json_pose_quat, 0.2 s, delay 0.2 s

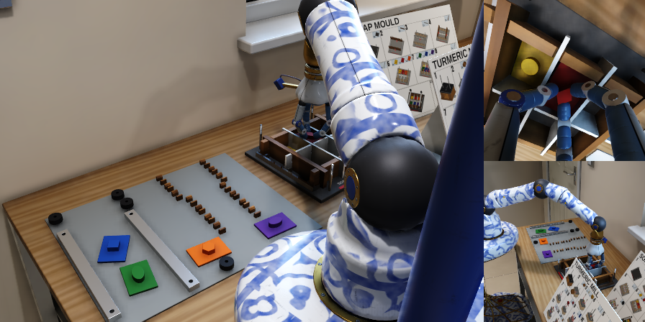R 476 -432 60, -1 7 -100, -15 -99 -6, 19, tips 0 -18 146, 15 8 146, -15 8 145. Base. Camera -131 470 662, 57 -62 -54, -73 -68 1
{"arm": {"position": [0.476, -0.432, 0.060], "rotation": [0.033, -0.997, 0.073, 0.008], "gripper": 0.019, "thumb": [0.000, -0.018, 0.146], "index": [0.015, 0.008, 0.146], "middle": [-0.015, 0.008, 0.145]}, "base": [0.000, 0.000, 0.000]}

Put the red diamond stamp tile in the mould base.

{"arm": {"position": [0.476, -0.432, 0.051], "gripper": 0.004, "thumb": [0.000, -0.009, 0.143], "index": [0.007, 0.002, 0.142], "middle": [-0.007, 0.002, 0.141]}}
